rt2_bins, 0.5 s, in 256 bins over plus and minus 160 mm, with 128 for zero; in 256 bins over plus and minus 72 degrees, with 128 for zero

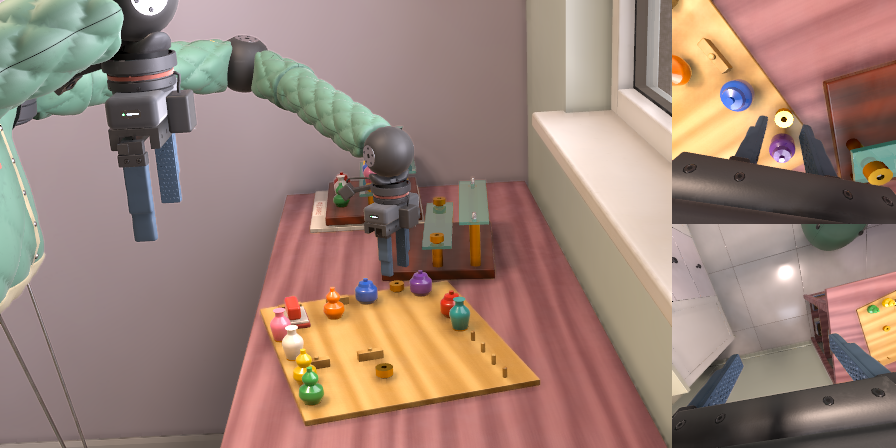R 523 -526 1180, 0 0 -100, 0 100 0, 110. L 749 232 821, 0 0 -100, 56 83 0, 42. Base. Camera 755 -1461 1463, -6 95 -31, 100 4 -7

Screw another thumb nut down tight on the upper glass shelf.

0 128 128 128 128 128 128 0 128 127 106 128 128 128 158 128 128 128
